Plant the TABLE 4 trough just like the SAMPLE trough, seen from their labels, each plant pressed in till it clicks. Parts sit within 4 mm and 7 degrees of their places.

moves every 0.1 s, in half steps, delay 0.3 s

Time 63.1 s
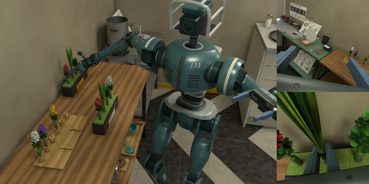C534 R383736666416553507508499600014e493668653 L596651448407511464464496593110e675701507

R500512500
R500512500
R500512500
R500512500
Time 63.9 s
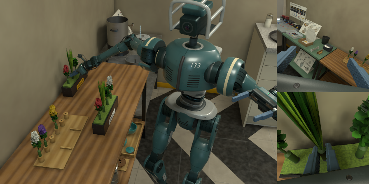C534 R383741666416553507508499600014e492672652 L596651448407511464464496593110e675701507

R502514500
R502518500
R502522502
R502526500
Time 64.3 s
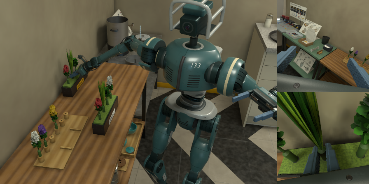C534 R382743666415553508508499600014e492674651 L596651448407511464464496593110e675701507

R498504500500500500500
R500504502499500496500
hold
hold
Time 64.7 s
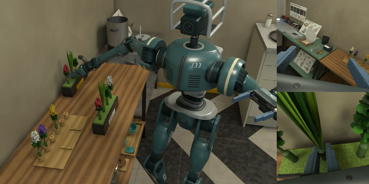C534 R382743666415552508509499600014e492675651 L597651447407511464464496593110e675701508

hold
hold
R502500502
R502496502
hold
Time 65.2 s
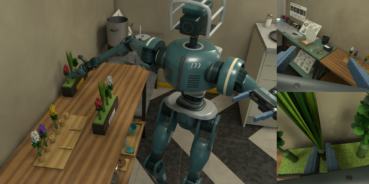C534 R382743666416553508508499600014e492674651 L596651448407511464464496593110e675701507

hold
hold
R502498500500500500500
hold
hold
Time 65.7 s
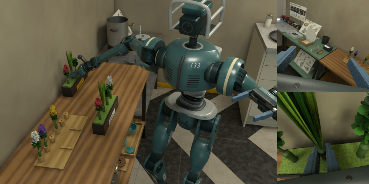C534 R382743666416554508508499600014e492673651 L596651448407511464464496593110e675701507

hold
R500500500500500500500
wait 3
R500500500500500500512
hold
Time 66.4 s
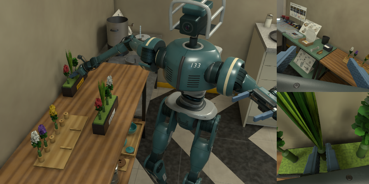C534 R382743666416554508508498600014e491673651 L596651448407511464464496593110e675701507

hold
hold
hold
hold
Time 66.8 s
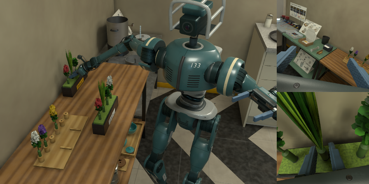C534 R382743666416554508508498600026e491673651 L596651448407511464464496593110e675701507

hold
hold
R502500500
R502500500498502502500
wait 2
R504500499500498500512
R526496496
R548490493500500498500
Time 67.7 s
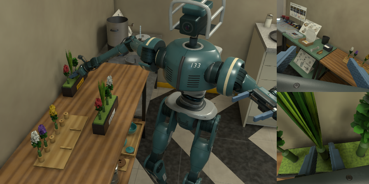C534 R382743666416553508509499600026e493675651 L596651448407511464464496593110e675701507

R546488477498498492500
R531490454498492484500
R516492425499492478500
R507488404499494476500e484466502
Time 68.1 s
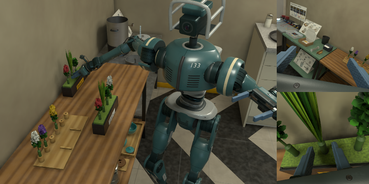C534 R388742665416554508509499600038e499675653 L596651448407511464464496593110e675701507

R505486394498496480500e485482499
R504486392498498484500
R504484390499500486500
R504482392499502486500
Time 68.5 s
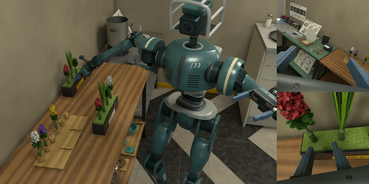C534 R392740651424565504504499600038e500667654 L596651448407511464464496593110e675701507

R506484392499502486500
R506484392499502488500
R506484392497502488500
R506484392497502488500
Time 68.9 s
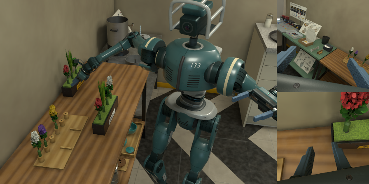C534 R393736628432573503504500600038e496669653 L596651448407511464464496593110e675701507

R506484392499502488500
R506486392499502488500
R508486391500502490500
R508488391500502490500e425492449
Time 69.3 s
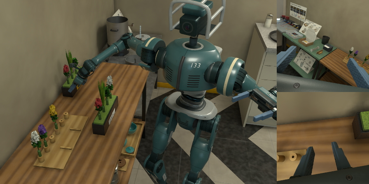C534 R395733605438579504506500600038e485669649 L596651448407511464464496593110e675701507

R508490391498502490500
R508492391498502492500
R510498393501502494500
R510500391501502494500
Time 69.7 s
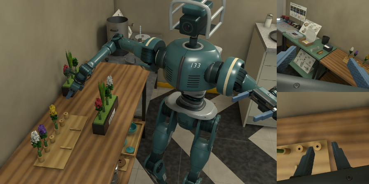C534 R397730582444583505508499600038e469667640 L596651448407511464464496593110e675701507

R510510393499502496500
R511518395
R507526396499500506500
R499532398501498512500
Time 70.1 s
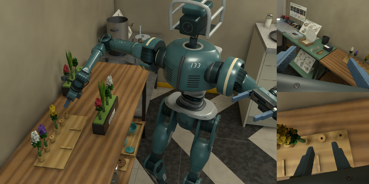C534 R399728558448585506510499599038e453661623 L596651448407511464464496593110e675701507

R489536400502496516500
R481534400502496520500
R477532399501494522500
R471530400501494524500
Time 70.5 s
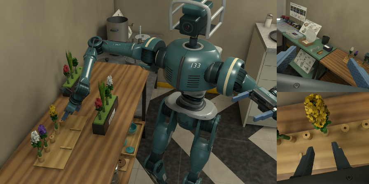C534 R400734536445583506510500599038e442656601 L596651448407511464464496593110e675701507

R467530401501494524500e507530386
R466530403501494524500e517536387
R465524411501494524500e524540400
R469520425501496522500e530538415
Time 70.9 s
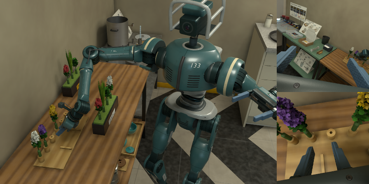C534 R395741514432573505507500600038e439660575 L596651448407511464464496593110e675701507

R475516444500496518500
R483510461499496513500
R490504482499498506500
hold
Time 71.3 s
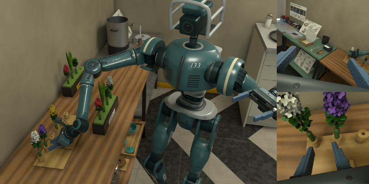C534 R389747495421561503503500600038e444668553 L596651448407511464464496593110e675701507

hold
hold
hold
hold
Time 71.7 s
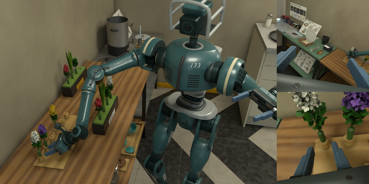C534 R387748490417556501502500600038e447672548 L596651448407511464464496593110e675701508

R498500500
hold
R498500500
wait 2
R484508500502500502500
R467516499505502505500
R459518499
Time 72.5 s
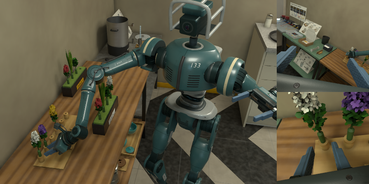C534 R387748490417556501502500600038e447672548 L596651448407511464464496593110e675701507

R459514499503500503500
R462510503
R469508501
R480502501
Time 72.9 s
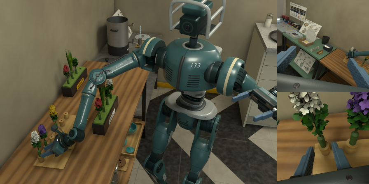C534 R381751490416555503502498600038e450676545 L596651448407511464464496593110e675701508

R492502500
hold
R500500500
hold
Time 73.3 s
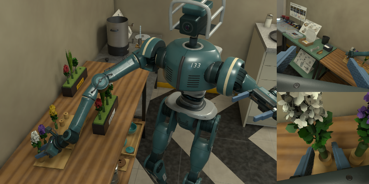C534 R374753490416554504503497600038e453681542 L596651448407511464464496593110e675701507

R498498500500500500462
hold
hold
hold
hold
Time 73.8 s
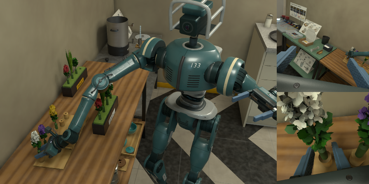C534 R374753490416554504502497600036e453681542 L596651448407511464464496593110e675701507

hold
hold
hold
R500482500
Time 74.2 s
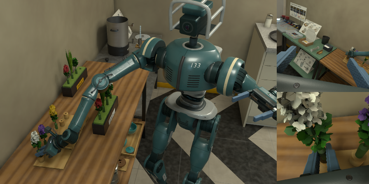C534 R374752490416554504502497600014e453681542 L596651448407511464464496593110e675701507

R502462500
R500448502
R500440502
R500416502
R501392506e472426537
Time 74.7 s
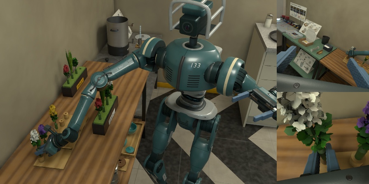C534 R374749490416554503502497600014e451677543 L596651448407511464464496593110e675701507

R501376514e474416547
R501374524
R502376536
R503382549500500500500
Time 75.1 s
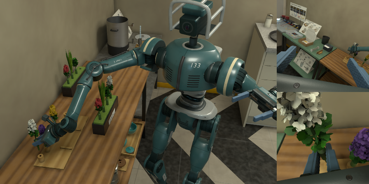C534 R374731490416554503502497600014e445665550 L596651448407511464464496593110e675701507

R504388565
R504400581e496456599
R506416597
R507432611
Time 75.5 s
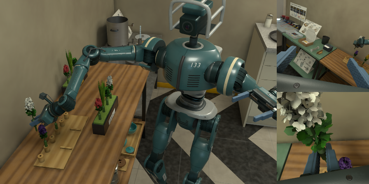C534 R375705498416554503502497600014e441650565 L596651448407511464464496593110e675701508

R507448619
R508458623
R510460625500500500500
R510460627
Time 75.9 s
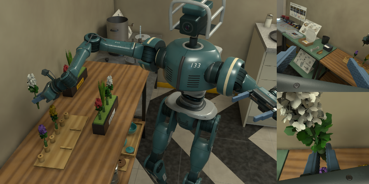C534 R376686517416554503502497600014e441644588 L596651448407511465464496593110e675701507

R509460627
R508460625500502502500
R510458627e555578572
R512458624500500502500e556578557
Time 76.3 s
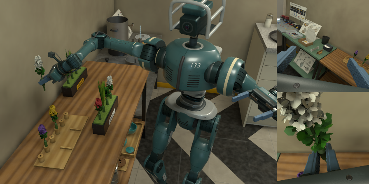C534 R378677544416554503502498600014e447653614 L596651448407511465464496593110e675701507

R512460623e553572543
R514464626e554562537
R517472627500500500500e552558529
R519480627e553554525
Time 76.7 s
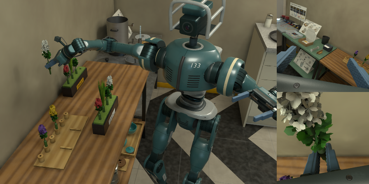C534 R380668570416554503502498600014e459669630 L596651448407511465464496593110e675701507

R519492629e554552522
R522500630502498502500e555546518
R523508628e555542516
R525512628e550536511
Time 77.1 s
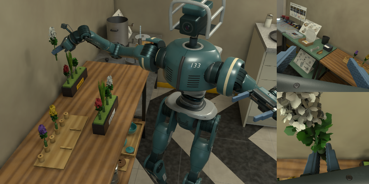C534 R384662597416554502501498600014e470682636 L596651448407511464464496593110e675701507

R525518628500498500500e547532510
R525522626e543526509
R527526627e539520508
R526528623500498502500e532514507
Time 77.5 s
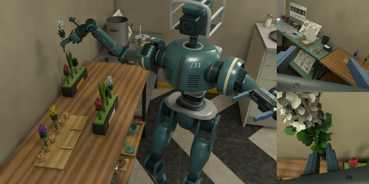C534 R389663624416554501500498600014e481691640 L596651448407511464464496593110e675701507

R524536622e530510507
R522544622502502500500e524504507
R519554619502504500500e519504504
R514566614500506500500e515504503
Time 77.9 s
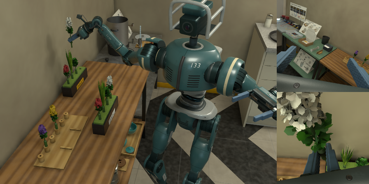C534 R394668651416554499498498600014e490695641 L596651448407511464464496593110e675701507

R508578605500510500500e510506500
R501588596502512500500e503508497
R493600586502516500500e496512491
R488608574500518500500e491514488
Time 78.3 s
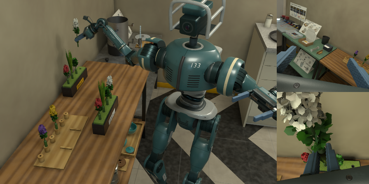C534 R398680676416554500499499600014e494696643 L596651448407511464464496593110e675701507

R484616563500520500500e484516483
R479620552500522500500e477516481
R474612539502522500500e472514478
R475604526502520500500e468510478
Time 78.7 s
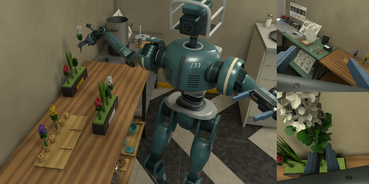C534 R397700695416554508509499600014e493698641 L596651448407511465464496593110e675701507

R479582517500516500500
R484558510500512500500
R488528503
hold
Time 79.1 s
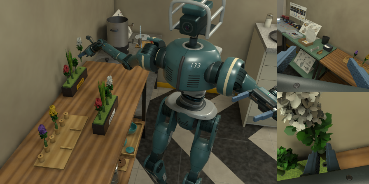C534 R392724704418554520523499597014e488701637 L596651448407511465464496593110e675701507

hold
R500498500
hold
R501502496
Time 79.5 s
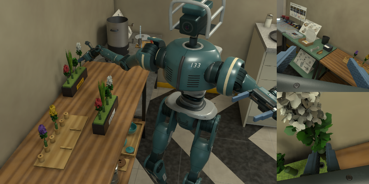C534 R390732705419554525528498596014e485700635 L596651448407511464464496593110e675701508

R500502490
R499504488
R499504488498502500500
R500504490
R500504490
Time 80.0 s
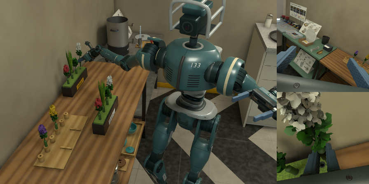C534 R390732705419554525528498596014e485701635 L596651448407511464464496593110e675701508

R499504488
R500506490500500498500
R501508494
R500510498
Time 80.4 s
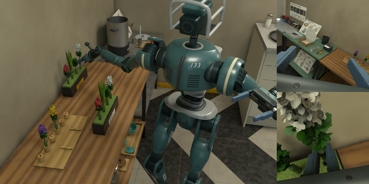C534 R390733702419554525529499596014e486704634 L596651448407511464464496593110e675701508

R500512500
R500510500
R500510500
R500512500
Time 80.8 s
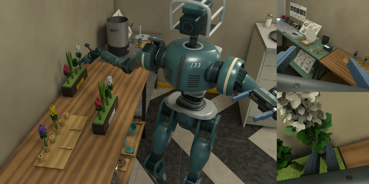C534 R390735701420554525529499596014e487705633 L596651448407511464464496593110e675701508

R500512500
R500512500
R500512500
R500512500
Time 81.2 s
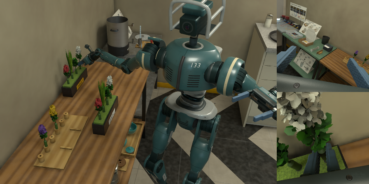C534 R390737701420554525529499596014e486705633 L596651448407511464464496593110e675701508

R502516500
R502514500
R502514500
R502514500
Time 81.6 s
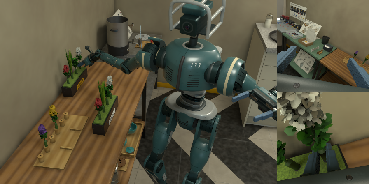C534 R390739701419554525529499596014e486705632 L596651448407511464464496593110e675701508

R502514500
R504516499
R504516499
R504522499
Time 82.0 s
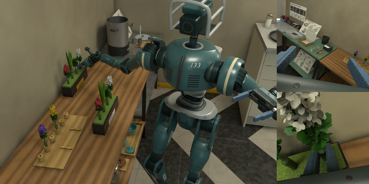C534 R390742701419553525529499596014e485705632 L596651448407511464464496593110e675701508

R504526499
R504532499
R504536499
R497506503500500500500
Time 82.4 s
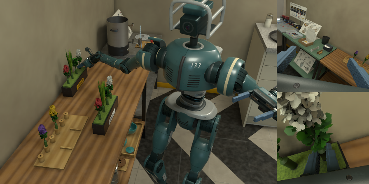C534 R390742701419553525529499596014e485704632 L596651447407511464464496593110e675701508

hold
hold
hold
hold
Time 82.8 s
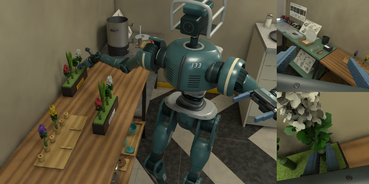C534 R390743701419553525529499596014e484704632 L596651447407511464464496593110e675701508

hold
R498500500
R498496500
hold
hold
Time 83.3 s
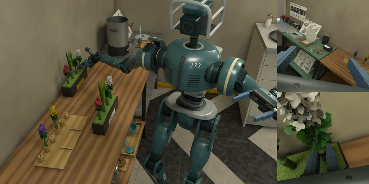C534 R390743701419553525529499596014e484704632 L596651447407511464464496593110e675701508

hold
hold
R498496500500500502512
hold
hold
